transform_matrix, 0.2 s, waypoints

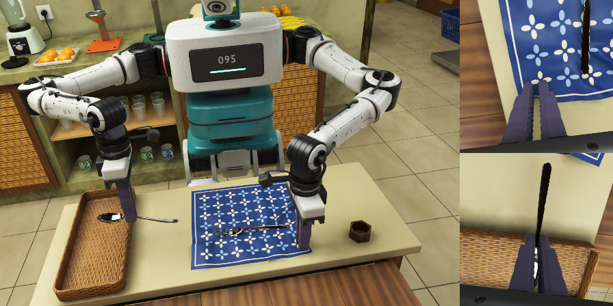R 472 -270 102, 9 -2 -100, 99 8 9, 6. L 534 128 14, 0 0 -100, -100 -7 0, 9. Base. Camera 1141 -35 694, -83 2 -55, 7 99 -8
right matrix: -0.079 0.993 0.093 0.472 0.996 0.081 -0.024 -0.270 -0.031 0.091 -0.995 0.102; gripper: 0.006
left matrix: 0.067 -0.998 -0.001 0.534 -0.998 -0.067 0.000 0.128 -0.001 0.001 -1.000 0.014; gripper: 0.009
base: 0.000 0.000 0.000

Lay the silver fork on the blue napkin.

right gripper: 0.000
left matrix: 0.073 -0.997 -0.001 0.530 -0.997 -0.073 0.005 0.122 -0.006 0.001 -1.000 0.036; gripper: 0.024
